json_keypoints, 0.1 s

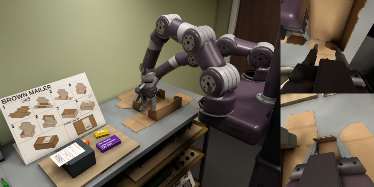R 580 103 22, 3 67 -74, 100 -1 3, 61. L 470 122 77, -4 0 -100, -100 0 4, 60. Base. Camera -253 846 682, 66 -60 -46, -69 -73 -3
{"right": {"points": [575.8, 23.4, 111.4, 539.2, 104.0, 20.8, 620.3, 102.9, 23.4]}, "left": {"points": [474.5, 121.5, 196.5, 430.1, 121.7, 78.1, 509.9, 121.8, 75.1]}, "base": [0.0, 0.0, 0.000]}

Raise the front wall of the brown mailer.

{"right": {"points": [576.0, 24.1, 113.1, 523.2, 103.3, 22.2, 631.3, 103.6, 24.0]}, "left": {"points": [471.1, 122.1, 189.2, 431.1, 122.7, 69.5, 509.3, 122.8, 68.9]}}
